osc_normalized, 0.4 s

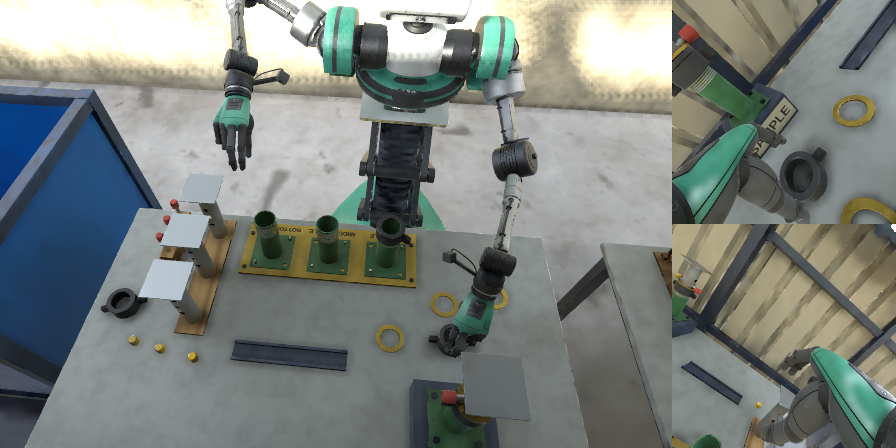R 494 -371 390, 47 5 -88, 88 9 48, 79, tips 15 0 124, 24 93 125, 6 94 126, -10 40 66, -21 39 59. L 714 179 77, 0 0 -100, -95 32 0, 94, tips 15 9 124, 23 -99 126, 6 -102 125, -10 -40 66, -21 -39 59. Base. Camera 1138 -53 1074, -58 -9 -81, -14 99 -1

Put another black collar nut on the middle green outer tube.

[0.000, 0.000, 0.000, 0.000, 0.000, 0.000, -0.63, 0.000, 0.000, 0.000, 0.000, 0.000, 0.000, 0.000, 0.000, 0.000, 0.000, 0.000, 0.000, 0.000, 0.000, 0.000, 0.004, 0.002, -0.043, 0.000, 0.001, 0.015, -0.97, 0.000, 0.000, 0.000, 0.000, 0.000, 0.000, 0.000, 0.000, 0.000, 0.000, 0.000, 0.000, 0.000, 0.000, 0.000, 0.000, 0.000, 0.000]
